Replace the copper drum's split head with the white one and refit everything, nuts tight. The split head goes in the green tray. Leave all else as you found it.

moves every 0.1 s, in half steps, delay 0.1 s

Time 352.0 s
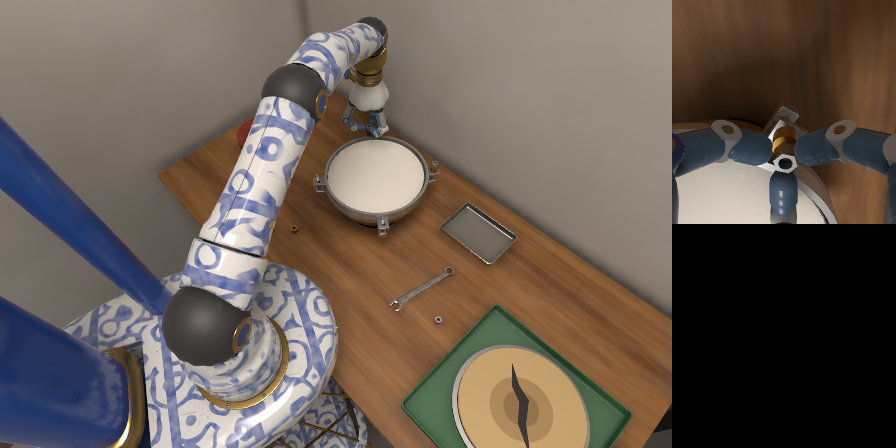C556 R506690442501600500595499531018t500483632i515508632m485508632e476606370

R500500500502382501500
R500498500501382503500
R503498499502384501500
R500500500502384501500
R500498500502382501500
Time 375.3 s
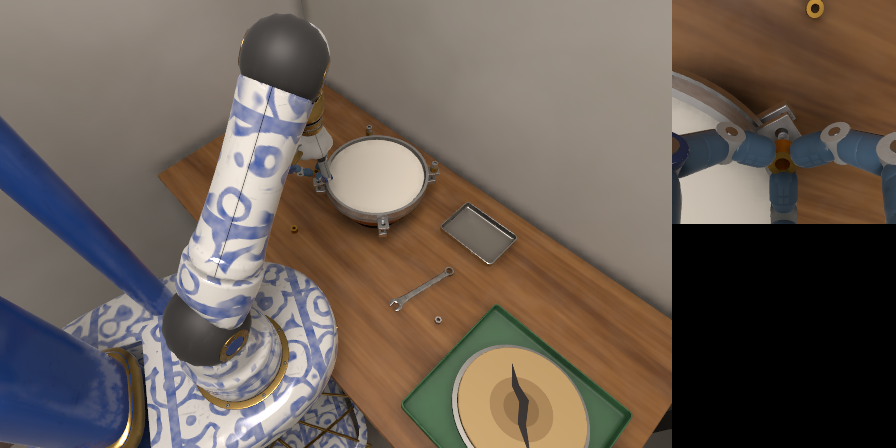C556 R474690404500600500444500583012t500486632i512506632m487507632e480573345

hold
hold
R500488500
R502474501m508495494
R504468500
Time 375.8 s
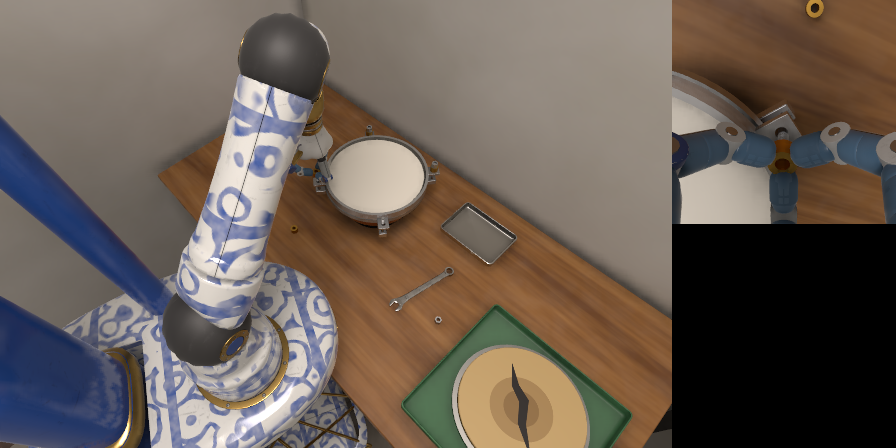C556 R474688404500600500444500583012t500486632i512506632m487507632e480572344

R504470500
R502482501
hold
hold
hold
R499510502
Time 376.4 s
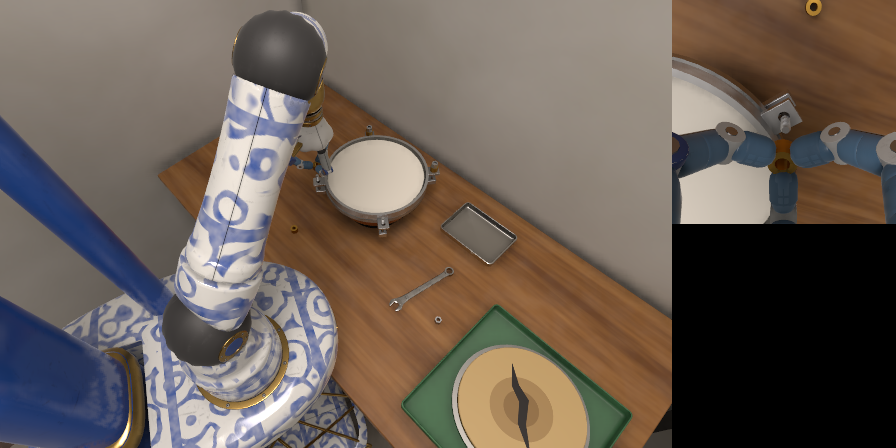C556 R474683404500600500444500583012t500485632i512506632m487507632e479570341

R499522502
R499528502
R497526501
R498522499500500500500
R500518500
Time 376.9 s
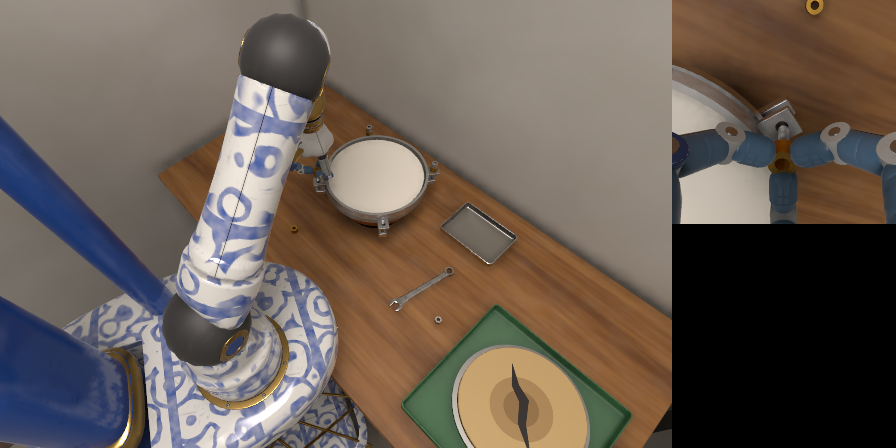C556 R474688405500600500444500583012t500485632i512506632m487507632e480573344

R500510500
hold
hold
hold
R500508500
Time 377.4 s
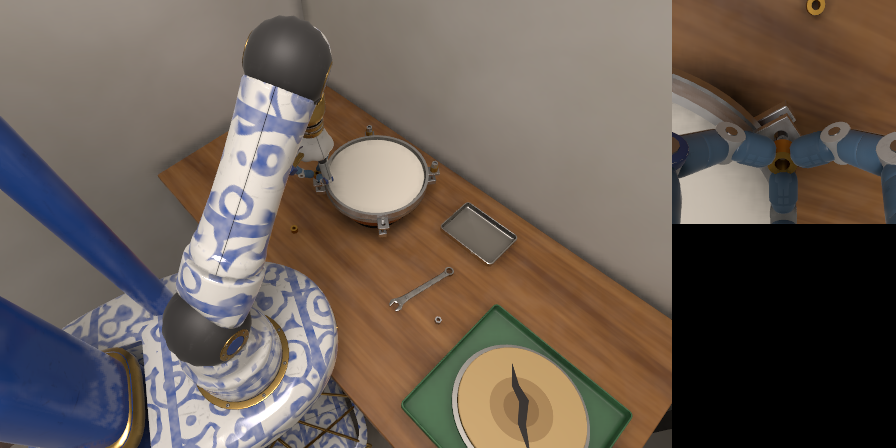C556 R474691404500600500444500583012t500485632i512506632m487507632e480574346

R500516500
R500516500
R500512500t500504498i494497497m506496496
Rt500501499i498499499m502498499
R501502498t500499500i501500500m499500500
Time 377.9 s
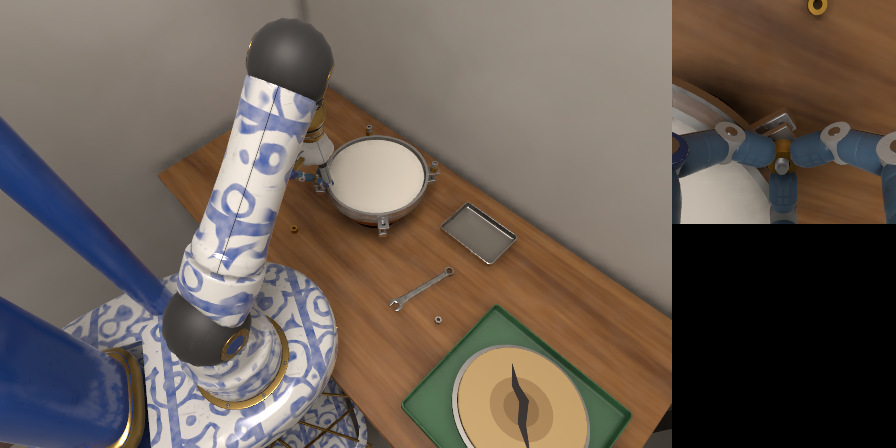C556 R474694404500600500444500583012t500485632i512506632m487507632e481576347

Rt500499500i501501500m499501500
Rt500498500i501501500m498501500
R502500501t500497500i502501500m498501500
Rt500496500i502502499m497501500
Ri502501499m497501500
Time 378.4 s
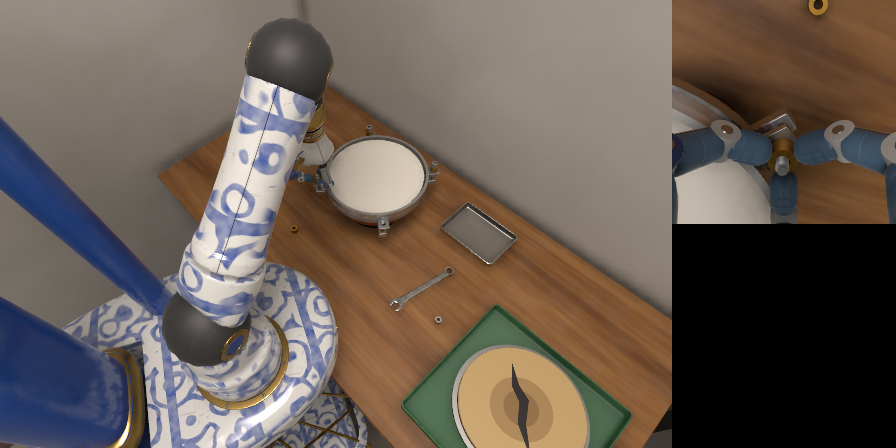C556 R474694404500600500444500583018t500482632i514508632m485508632e481576347

Rm497501500
Rt500498500
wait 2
R491478495500494500500t500500501i501501501m500500501
R477456488500486500500t500502500i498499499m502499499
R446462477500472500500t500505498i495497497m505497497
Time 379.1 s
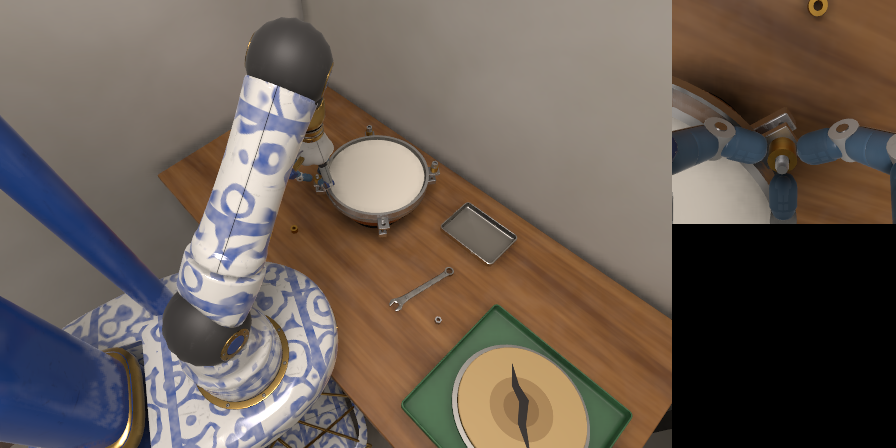C556 R473693404500600500443500582023t500480632i516509632m482510632e480575346

R418482465499460502500t500507497i492495495m508496495
R405500460499456502500t500499502i502502502m499501502
R406512458500456500500
R408524459502456501500t500496502
R410534460499456502500
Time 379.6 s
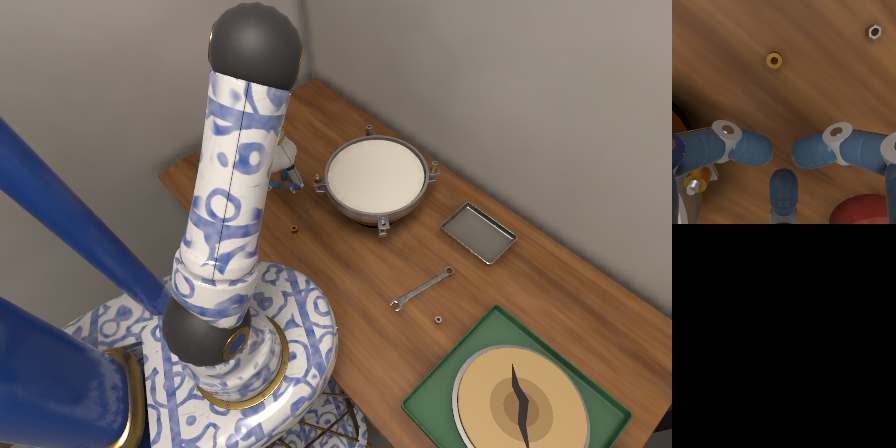C556 R453689395501600500418500558018t500482632i514508631m485508631e472568343

R419548464499456502500
R429562467500458500500
R442574472500458500500
R456580481500458500500
R474570489502468501500
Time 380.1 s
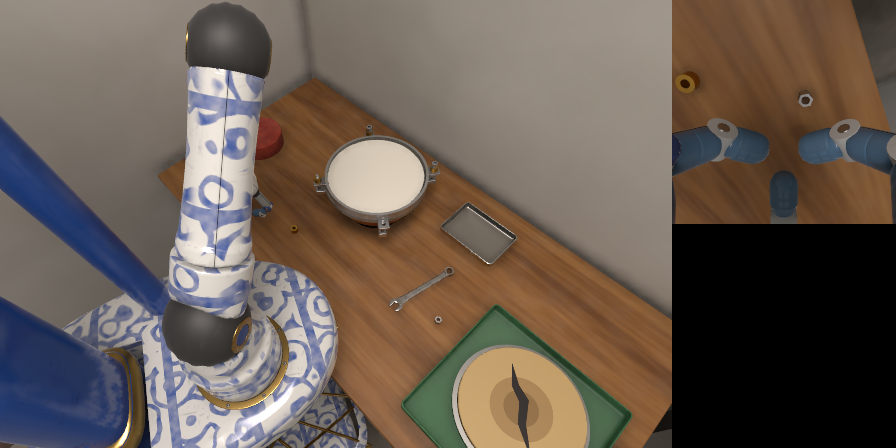C556 R431706386500600500401500515022t500481632i516510633m483509633e460577357

R488554493502476501500
R498530496
R500508500500496500500
hold
hold
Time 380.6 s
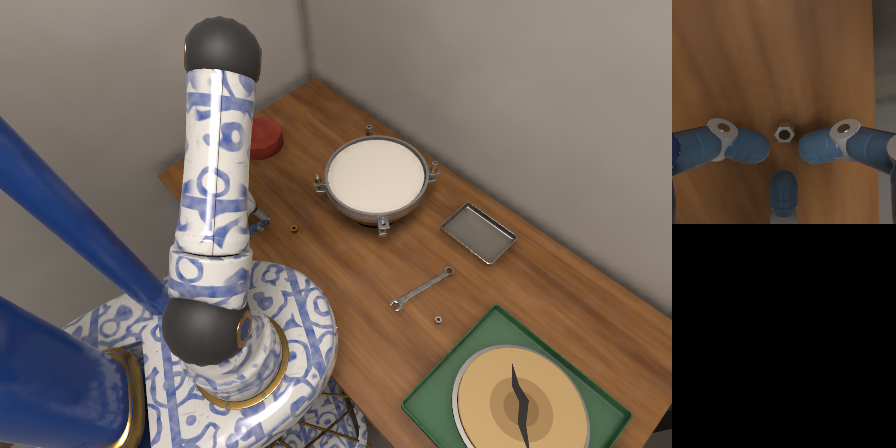C556 R428716384500600500400500500022t500481632i516510633m483509633e458582362

R501518498
R502536497t500503500i498498500m503499500
R499538497t500505500i496497500m504498500
R499528497t500505500i496497500m504497500
R501514498t500504500i495498500m504497500
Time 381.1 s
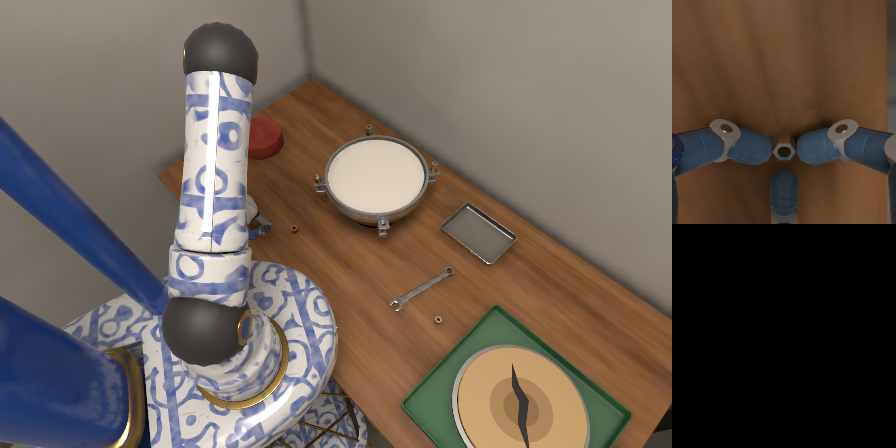C556 R428722384500600499400500500017t500484632i515508633m485509633e455586365

Rt500504500i495498500m505497500
Rt500504500i498499500m502499500
Rt500500499i498498498m503499498
R500496500500498500500t500502497i495497495m505497495
R502472501500492500500t500504496i492495493m508496493
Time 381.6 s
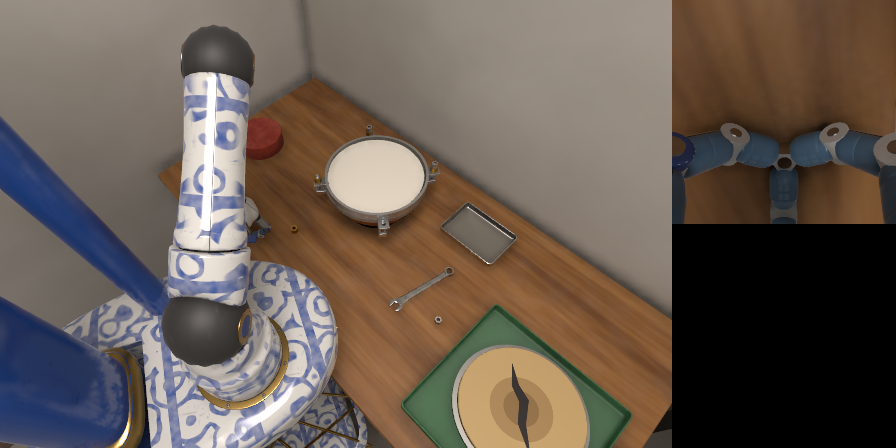C556 R428723384500600500400500499009t500487632i511506633m489506633e454587366

R503442502502484501500t500504497i493496495m507496495
R509420505502474501500i494497496m506497496
R517408510500466500500
R531408514500462500500
R543412518499460502500
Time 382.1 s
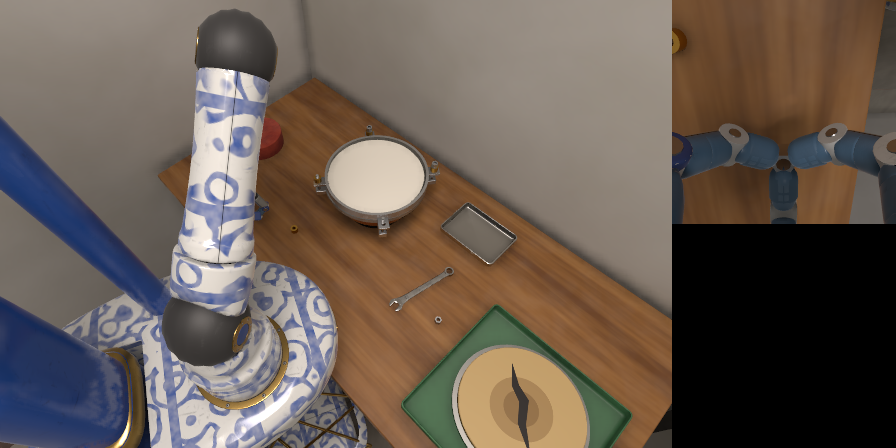C556 R431705386500600501403500477008t500488631i510506632m489506632e464577356

R553420525499462502500
R564430529500462500500
R576440533500460500500
R581450536500460500500
R586464540500462500500
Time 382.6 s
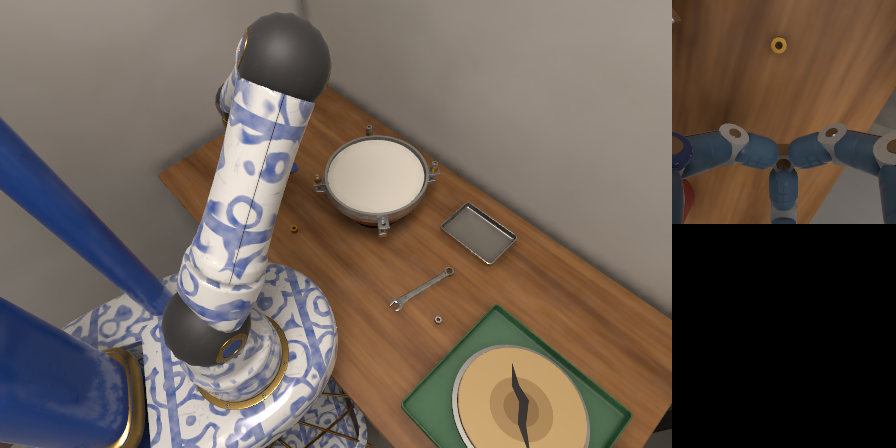C556 R448686393500600501418500443008t500488631i510506632m489506632e480571342

R590474540500462500500
R589488539500464500500
R583500536501466498500
R564514529501472498500
R541524517501482498500e530532508
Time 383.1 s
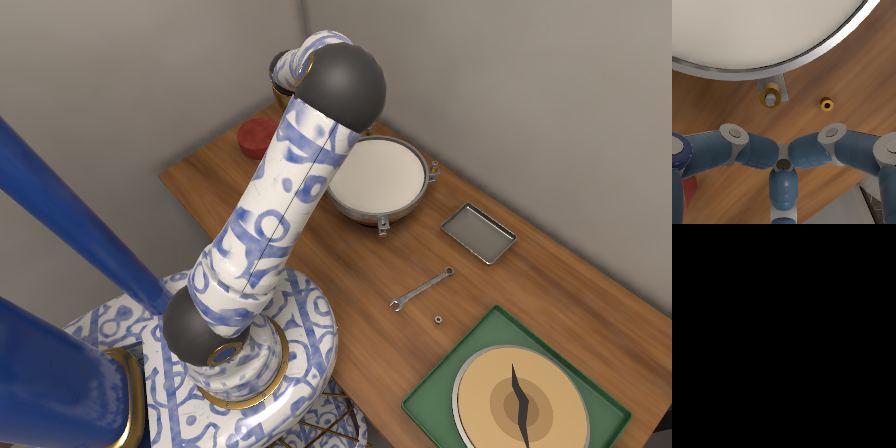C556 R471682403500600500442500419008t500488631i510506632m489506632e495577337

R518518509501490498500e518520506
hold
hold
hold
R501510498
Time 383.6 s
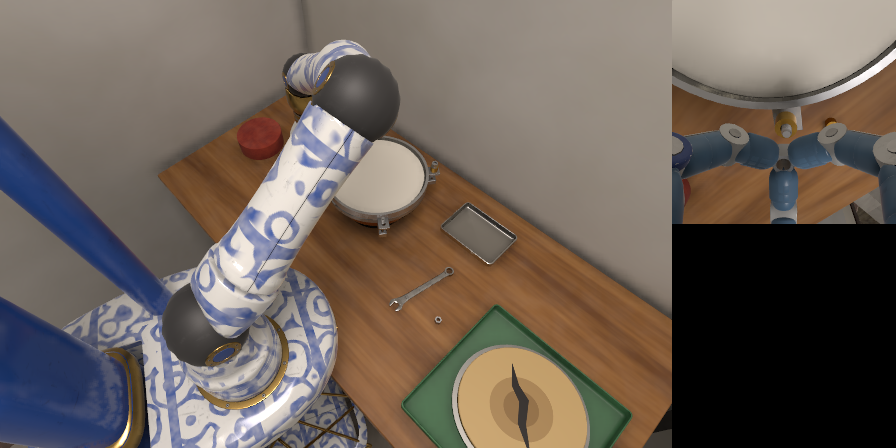C556 R474685405500600500447500415008t500488631i510506632m489506632e499582339

R499520497
R498524496
R497524498
R498520499
R501514498
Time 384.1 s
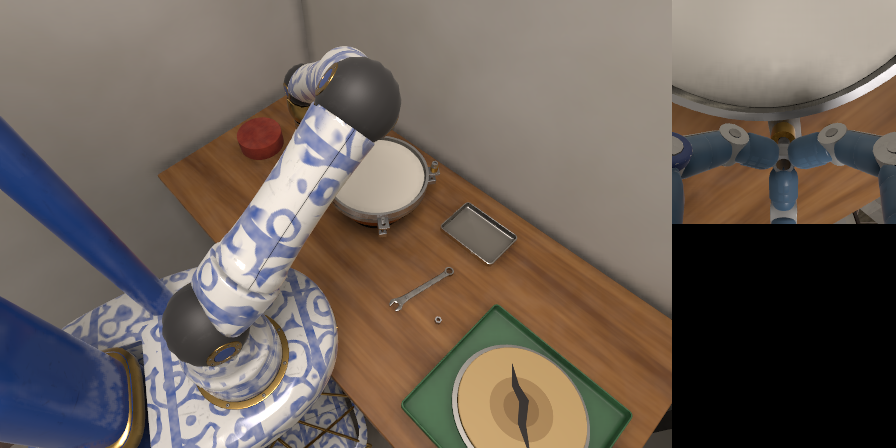C556 R474691404500600500447500415008t500488631i510506632m489506632e499584341

R500506500
hold
R503500499
hold
R503500499500508500500m506496496
R503500499500548500500
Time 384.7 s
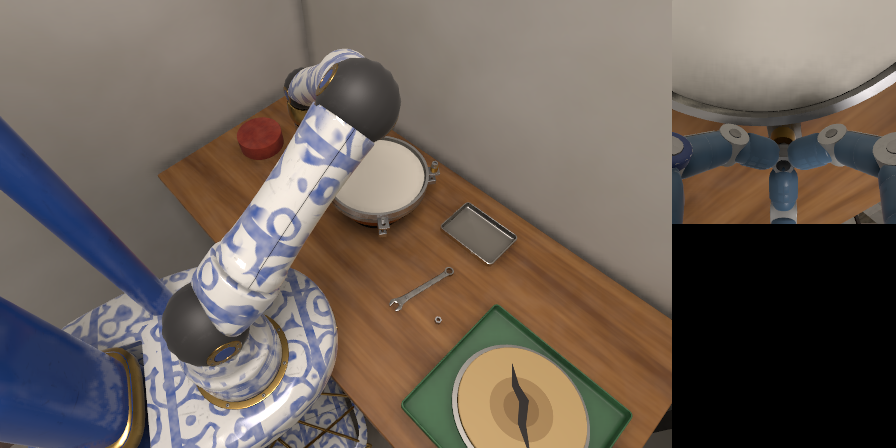C556 R474691404500600500447500415008t500488631i510506631m489506632e499584341

R500500500500590500500
R500500500497608501500
R500502500497612501500
R500502500498612499500
R501502498500612500500
